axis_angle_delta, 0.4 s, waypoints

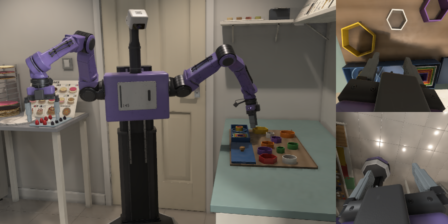R 521 -389 1064, 0 0 -100, 0 -100 0, 94. L 43 674 859, 9 13 -99, 86 -51 1, 61. Camera 1881 -90 1344, -97 14 -20, 14 99 -2

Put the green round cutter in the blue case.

right position: 0.0 0.0 0.0
left position: 16.0 6.3 0.0; rotation: -0.50 0.26 0.83 9.3
